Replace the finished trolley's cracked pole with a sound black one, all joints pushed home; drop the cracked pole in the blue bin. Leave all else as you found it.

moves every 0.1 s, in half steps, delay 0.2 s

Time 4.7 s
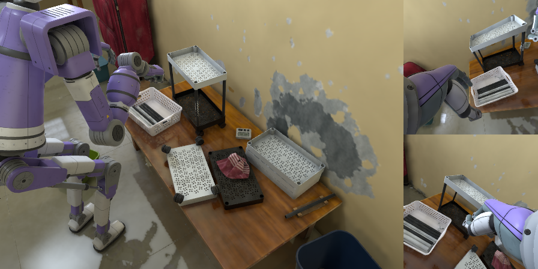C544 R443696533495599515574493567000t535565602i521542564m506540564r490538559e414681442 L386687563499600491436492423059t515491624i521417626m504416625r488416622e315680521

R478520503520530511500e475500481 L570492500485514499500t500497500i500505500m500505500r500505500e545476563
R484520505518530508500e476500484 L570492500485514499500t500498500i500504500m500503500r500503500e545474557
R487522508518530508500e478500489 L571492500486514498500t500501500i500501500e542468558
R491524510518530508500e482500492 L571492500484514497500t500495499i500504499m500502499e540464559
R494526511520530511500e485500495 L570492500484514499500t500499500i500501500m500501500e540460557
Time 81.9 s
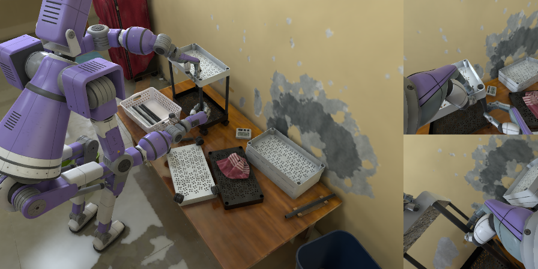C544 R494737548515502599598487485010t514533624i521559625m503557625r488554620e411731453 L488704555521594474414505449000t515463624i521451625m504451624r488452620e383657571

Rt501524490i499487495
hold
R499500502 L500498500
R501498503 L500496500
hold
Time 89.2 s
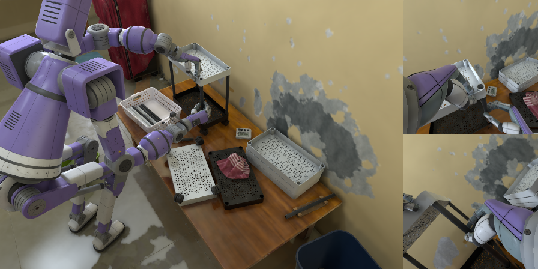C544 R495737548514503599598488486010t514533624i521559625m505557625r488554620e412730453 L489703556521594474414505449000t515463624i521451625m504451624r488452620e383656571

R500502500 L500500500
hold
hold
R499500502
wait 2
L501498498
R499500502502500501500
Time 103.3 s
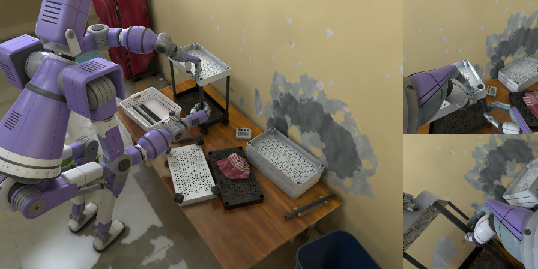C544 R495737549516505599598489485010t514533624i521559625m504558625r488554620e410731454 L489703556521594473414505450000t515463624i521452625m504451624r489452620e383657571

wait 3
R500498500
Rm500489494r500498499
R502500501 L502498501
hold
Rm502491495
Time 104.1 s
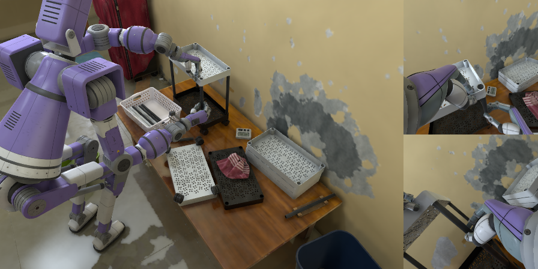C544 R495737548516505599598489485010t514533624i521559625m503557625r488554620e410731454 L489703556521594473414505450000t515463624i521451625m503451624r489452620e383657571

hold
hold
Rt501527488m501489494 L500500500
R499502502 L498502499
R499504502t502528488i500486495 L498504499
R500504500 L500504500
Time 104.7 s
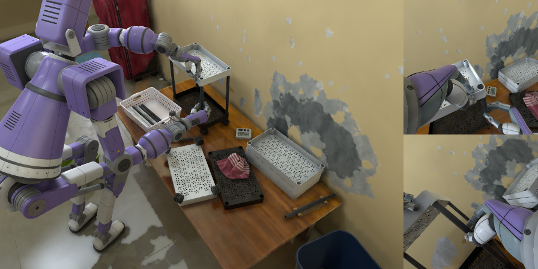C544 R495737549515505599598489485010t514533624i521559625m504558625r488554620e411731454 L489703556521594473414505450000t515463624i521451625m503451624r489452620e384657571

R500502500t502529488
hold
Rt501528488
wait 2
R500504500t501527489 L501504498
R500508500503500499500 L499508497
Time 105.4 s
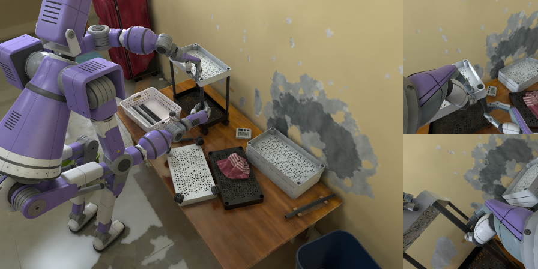C544 R495738549516505599598489485010t514533624i522559625m504557624r488554620e411731454 L489704556521594473414505450000t515463624i521451625m503451624r489452620e383657571

R500510500 L499510497
R499508502 L500508500
R499506502 L501506498
R499504502 L501506498
R500502500
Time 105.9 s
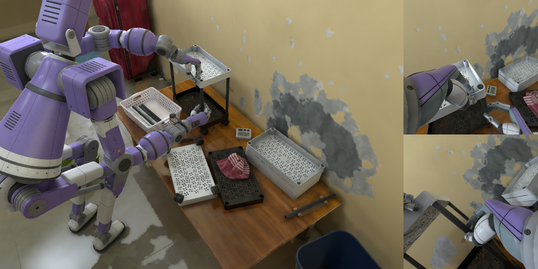C544 R495740549516504599598489485010t514533624i522559625m504557624r488554619e411731454 L489706556521594473414505450000t515463624i521451625m503451624r489452620e383658571

hold
hold
Rt500514496i499493498m500495498r500499500
Rt499500500i500499500m500499500r500499500
Rt500499500i500501500m500501500r500501500
Rt500499500i500502500m500502500r500502500
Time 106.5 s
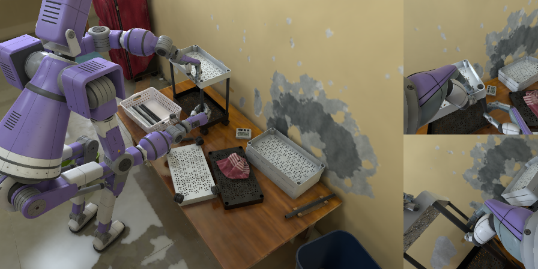C544 R495740548516504599598489485011t514533624i522560625m504558625r488554620e411731455 L489706556521594473414505450000t515463624i521451625m503451624r489452620e383659571

Rt500499499m500502499r500503500
Rt500498500i500503500m500503500r500503500
Rt500492500i500508500m500509500r500510501
Ri500508500m500509501r500511501
Rr499511501
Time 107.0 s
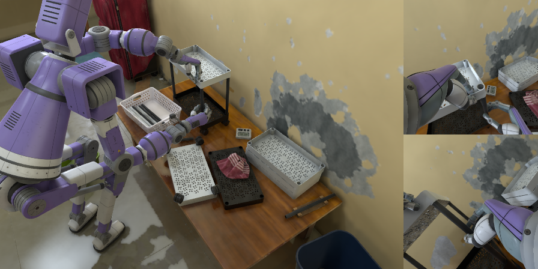C544 R495740549515504599598489485017t514530624i522563626m504561625r488558620e411731455 L489706556521594473414505450000t515463624i521451625m503451624r489452620e384659570

Rm500503500
hold
Ri499500500r500501501
Rt501500500
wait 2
R496496480
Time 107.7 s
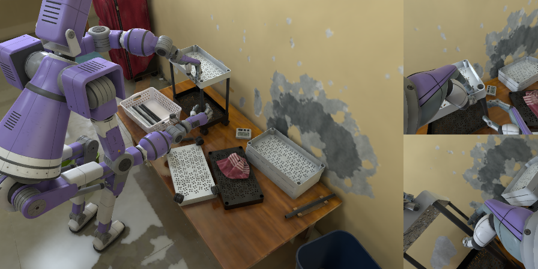C544 R495740549516504599598489485032t515523624i521570626m504570625r487571622e411731455 L489706556521594473414505450000t515463624i521451625m503451624r489452620e384659570

R494492454 L500502500
R488490427498498499500 L500504500
R482488419495494496500 L500506500
R477494440487486489500 L500508500
R476500475482480484500 L500510500
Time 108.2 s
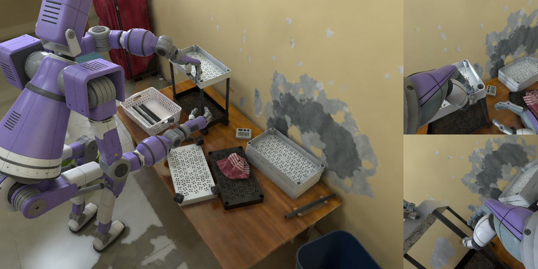C544 R493738537515505599598488486032t515523624i521570626m504570625r487571622e410729446 L489706556521594473414505450000t516463624i521451625m503451624r489452620e383659570

R476508496479476481500 L500514500
R478508503477476480500 L500516500t502470485r500502499
R480508504479476481500
R477508505477474480500
R477510505477474480500
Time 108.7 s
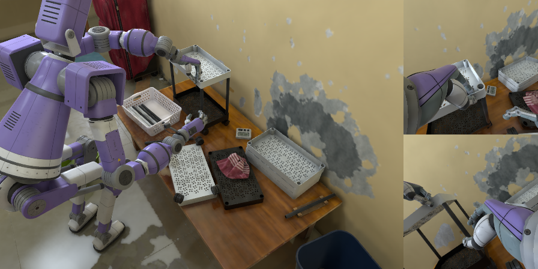C544 R486739532499522598596472508032t515523624i521570626m504570625r487571622e418723428 L489707556522594473414505450000t516463624i521451625m503451624r488452620e383659571

R477508505479476481500
R478508503479476481500
R477508505476476482500
R477508507476476482500
R477508505477476480500
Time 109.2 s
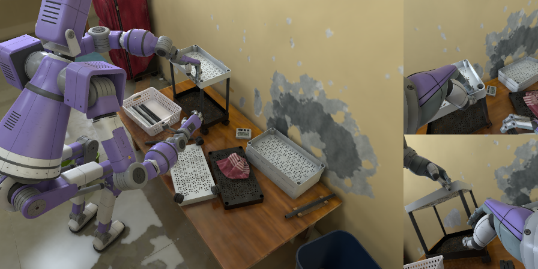C544 R479742533483542589585460535032t515523624i521570626m504570625r487571622e432714420 L489707556522594473414505450000t516463624i521451625m503451624r488452620e383659571

R477508505477476480500
R477508507476476482500
R477508507478476482500
R477508507479476481500
R476508509477476480500
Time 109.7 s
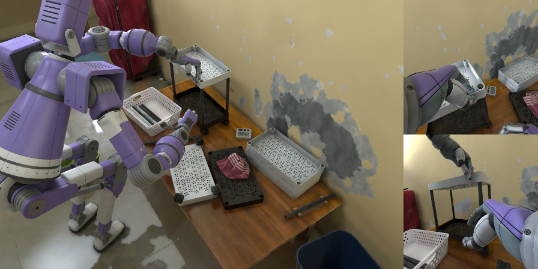C544 R472745534475564573567457561032t515523624i521570626m504570625r487571622e448704417 L489707556522594473414505450000t516463624i521451625m503451624r488452620e383659571

R474508508477476480500
R475508507476476482500
R474508508478476482500
R474508508479476481500
R475508507477476480500e557444546
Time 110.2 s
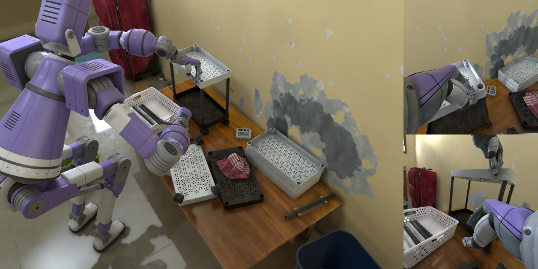C544 R465748535474581552543461581032t515523624i521570626m504570625r487571622e463691421 L489707556522594473414505450000t516463624i521451625m503451624r488452620e383659571

R475510505476476482500
R475510505476478482500
R473510506476476482500
R473510506476476482500
R470510507477474480500 Lt501471486i497526485
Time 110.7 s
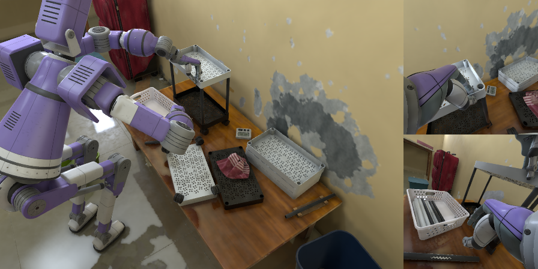C544 R458751536482594529519474595032t515523624i521570626m504570625r487571622e476679433 L489707556522594473414505450000t516463624i521451625m503451624r488452620e383659571

R470512507477476480500
R472512510477476480500
R472518508478478482500
R479538506485482489500
R488556505490490492500
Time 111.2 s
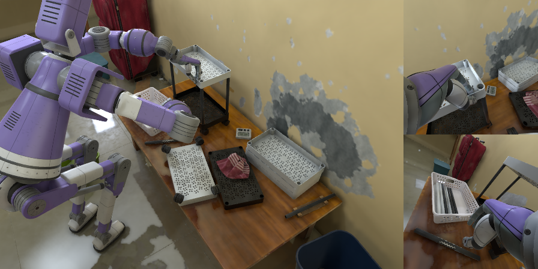C544 R451754537495600507494493600032t515523624i521570626m504570625r487571622e480678445 L489707556522594473414505450000t515463624i521451625m503451624r488452620e383659571

R495558503495496496500
R499546502e493518515
R500528500
hold
hold
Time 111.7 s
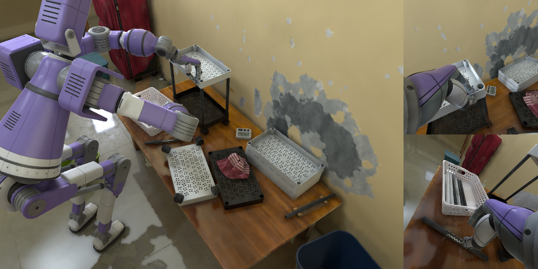C544 R449767538500600500487500599032t515523624i521570626m504570625r487571622e479684452 L489707556522594473414505450000t515463624i521451625m503451624r488452620e383659570

hold
hold
R501524498500498500500 L500510500t500485495i498514494m500501500r500501500
R501548498 L500506500t501500500i500501500m500501500r500501500
R500566500 L500504500t500501500i499499500m500499500r500499500
R500572500500498500500 L501500498t499501499i497497500m500498499r500498500
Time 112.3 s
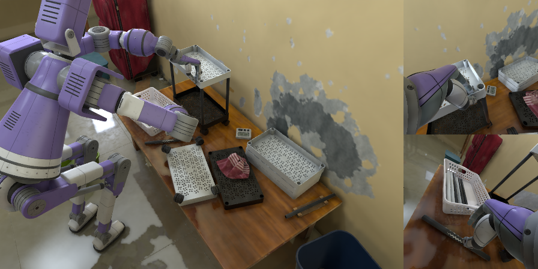C544 R449770537500600500486500599032t515523624i521570626m504570625r487571622e479685453 L489707556521594473414505450000t516464624i524451625m503451624r488452620e383659570

R498564499 Lt499501499i500495501m500497500r500497500
R500544500 L500498500t499501499i500496500m500496500r500496500
R500532500 Lt499506500i501485500m500489501r500492500
R500526500 Lt499512501i501478498m500487501r500488501
R500514500 Lt500509501i500483498m500488501
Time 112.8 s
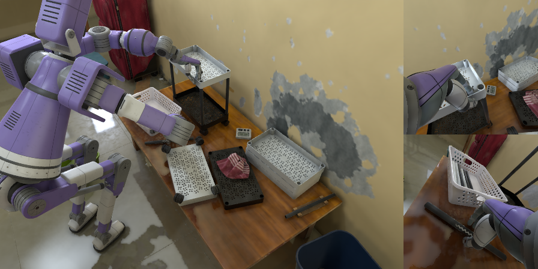C544 R449785537500600500485500599032t515523624i521570626m504570625r487571622e475694456 L489707556521594473413505450004t515467623i521450625m503447624r488448620e383659570

Lt500503501i499492500r499490501
R501510496 Lt500498500i499500501
Rt500501500i500502500 Lt500497500m501499500
Rt500502500i500498500m500498500r500496500
Rt500504500i500496500m500496500r500494500 Lr500499500
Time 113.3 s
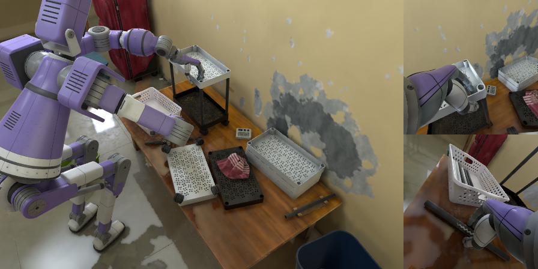C544 R449787538500600500485500599032t515523624i521569625m504570625r487571622e474695457 L489706556521594473413505450027t515475625i521432625m503433625r487433621e383659570

Rm500496500r500494500
Rt500505500i500495500m500496500r500494500
Rt500505500i500495500m500496500r500494500
Ri500494500m500496500r500494500
Rt500505500i500493499m500496500r500495500
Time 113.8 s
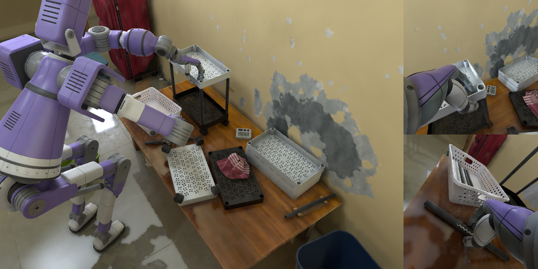C544 R449787538500600500485500599027t515525624i521567626m504565625r487563622e474695457 L489706556521594473413505450026t515474625i521433625m504433625r487432622e383659570

Rt500505500i500492499m500496500
Rt500505500i500492499m500496500
Rt500504500i500494500m500496500
Rt500501500i500499500m501500500r500498499
Rt501513496i500494498m500498499r500497499
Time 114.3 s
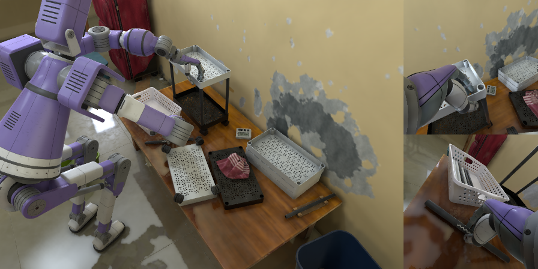C544 R449787538500600500486500599014t515531624i521560625m504559625r487557622e474695457 L489706556521594473413505450026t515474625i521433625m504433625r487432622e383659570

Rt502525490i499488494m500495497r501496498
Rt503533485i499483492m500492496r501495498
Rt503531486m501492496
R501508498i499481493m501491497
hold
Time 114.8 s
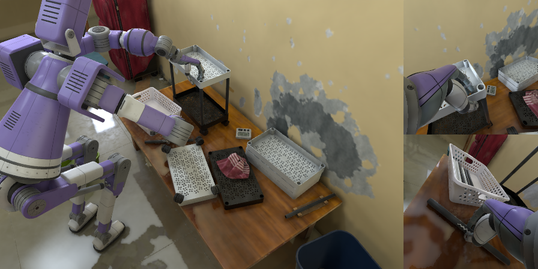C544 R449787538500600500485500599010t516534623i521559625m504558624r488556621e474695457 L489706556521594473413505450026t515474625i521433625m504433625r487432622e383659570

hold
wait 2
R503486497t502529487i500484493m500493496r500497499 L502478501
R503460497 L503456503501500498500
R502424501t501527489r500498499 L511450518509502492500
R500404500i501482493m501493497e529446482 L519462538520504485500
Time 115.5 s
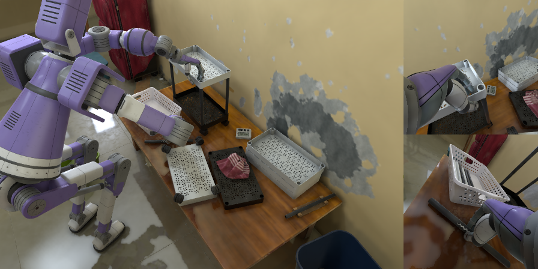C544 R449786537500600500485500599010t516533624i519559625m504557625r488555621e474695456 L489705556521594473413505450026t515474625i521433625m504433625r487432622e383658571

R504392499502502501500t501528488i501482492e530438478 L527482553525506481500e499492502
R509392497503506503500 L531502561528506478500e500506500
R526404492506516506500 L531508559529506476500e501516498
R545420485510524508500 L529512554528506478500
R557448481514530509500 L524510543523504482500
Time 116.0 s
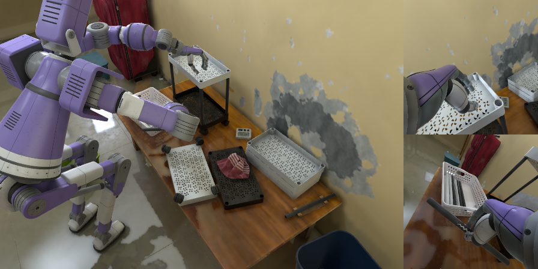C544 R450762537500600501487499599010t516533624i522559625m504558625r487555621e480681451 L495697567533594488414524456026t515474625i521433625m504433625r487432622e383655571

R559472481516532509500 L517506531514502488500
R559482479516534509500 L510504516508500494500
R559484479516534509500 L503502505503500497500
R561484480516532509500
R561484480516532509500
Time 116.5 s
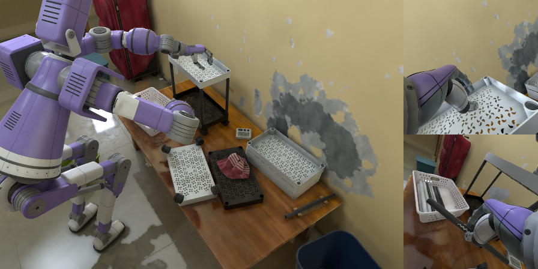C544 R464748533494599515515486598010t516533624i522559625m504558625r487556621e480672437 L501699577545589502417543465026t515474625i521433625m504433625r487432622e384659570

R561484480516534509500
R561484480516536509500
R557484481516534509500
R557484481516534509500
R559484481516534509500
